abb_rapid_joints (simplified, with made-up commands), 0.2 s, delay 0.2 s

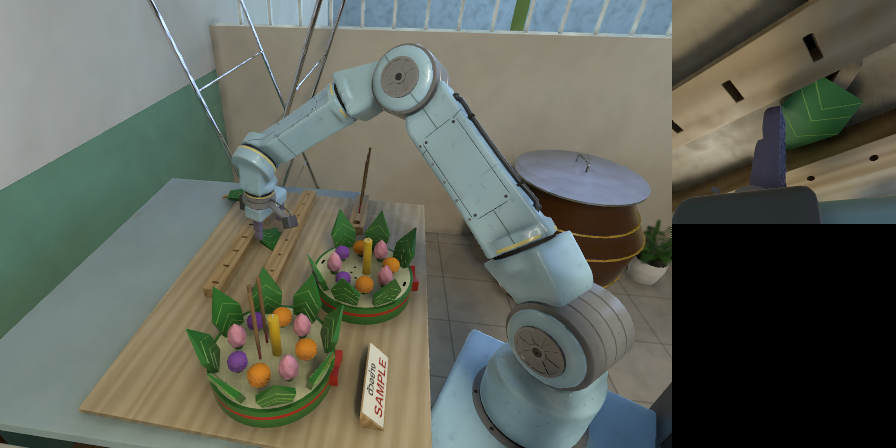R joints 24 49 34 87 -49 55 -1, 662 -39 40, 12 -1 -99, 14 -99 3, 72. Torso joints 440. Base. Camera 121 448 547, 47 -68 -56, -82 -57 1
MoveAbsJ [23.7,48.7,33.5,86.9,-49.4,55.4,-1.3], v10, fine, tool0;
g_MoveTo 71.6;
Set_torso [439.8];
Set_base [0.0,0.0,0.0];

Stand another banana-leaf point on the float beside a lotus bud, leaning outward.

MoveAbsJ [23.5,48.3,33.5,87.6,-49.3,55.1,-0.7], v20, fine, tool0;
